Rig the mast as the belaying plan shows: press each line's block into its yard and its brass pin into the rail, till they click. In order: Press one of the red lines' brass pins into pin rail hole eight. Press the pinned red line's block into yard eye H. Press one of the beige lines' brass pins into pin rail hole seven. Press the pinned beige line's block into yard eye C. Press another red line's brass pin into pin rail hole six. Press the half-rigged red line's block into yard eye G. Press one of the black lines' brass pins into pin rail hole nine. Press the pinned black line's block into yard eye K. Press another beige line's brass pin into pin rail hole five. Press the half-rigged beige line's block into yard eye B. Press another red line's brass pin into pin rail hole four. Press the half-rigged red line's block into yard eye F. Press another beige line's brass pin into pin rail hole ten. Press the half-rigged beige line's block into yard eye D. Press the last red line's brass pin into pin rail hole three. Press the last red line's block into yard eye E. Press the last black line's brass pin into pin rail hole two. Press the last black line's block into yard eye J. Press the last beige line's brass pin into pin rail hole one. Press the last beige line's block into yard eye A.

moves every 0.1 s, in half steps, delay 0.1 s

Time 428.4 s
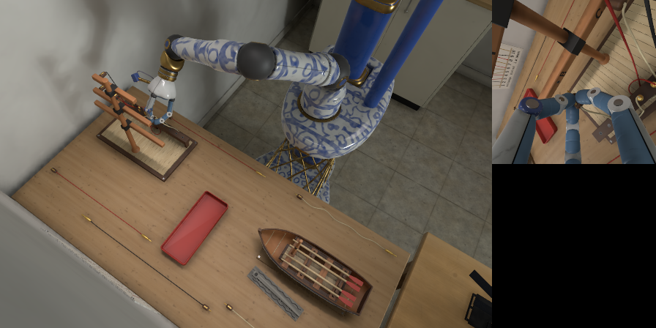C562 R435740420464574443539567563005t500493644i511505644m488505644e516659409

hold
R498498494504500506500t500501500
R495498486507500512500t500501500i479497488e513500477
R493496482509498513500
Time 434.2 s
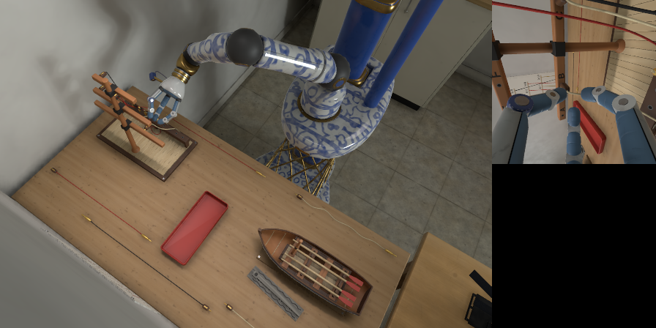C562 R438742423449536422563577495023t500480646i517510647m483510647e506664427

R507508510445514484500t500502500i497499500m503498500
R502508504447510483500t500505500i496498500m505497500
R500506500451506485500i495497500e482530557
R498502496463502488500t500505500i495497500m505497500
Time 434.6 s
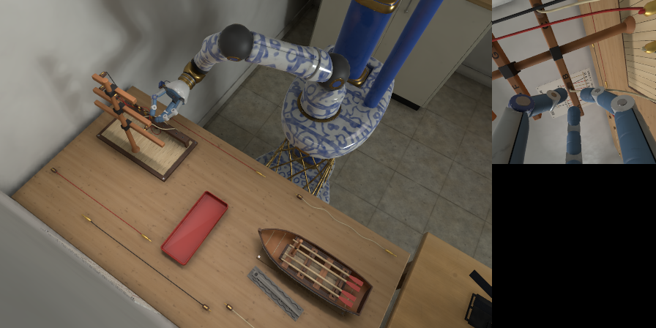C562 R439743424445511417570560461017t500484646i514508647m486508647e502671438

R498500496475502492500t500505500i495497500m505497500e495512540
R500502496488500495500t500505500i495497500m505497500
R500500500t500505500i495497500m505497500
Rt500505500i495497500m505497500
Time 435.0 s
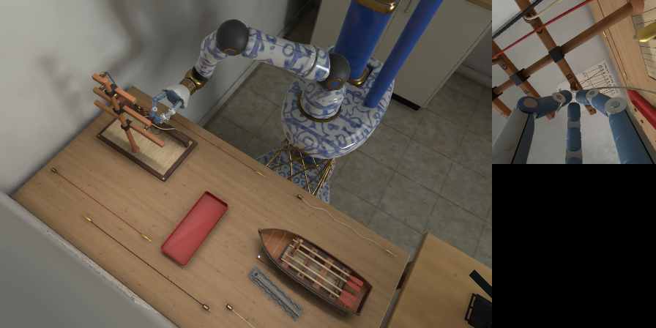C562 R439743423444501417573549452004t500490647i509505647m491505647e501672444

Rt500505500i496497499m505497499
Rt500503499i495497498m505497498
Rt500505497i493496496m507496496
R498498494m507496496
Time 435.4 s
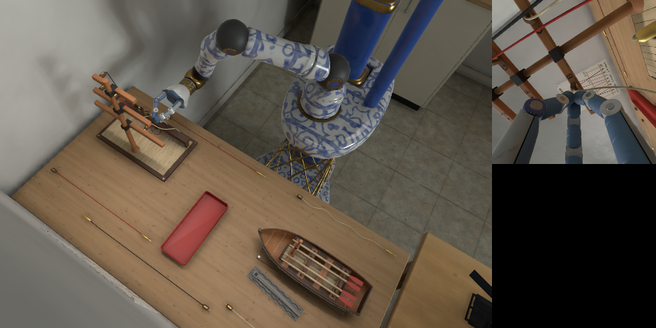C562 R438743423444501417573549452000t500492647i506504648m493504648e501672444

R493498486t500505498
R491498479
R488498477
R487498479
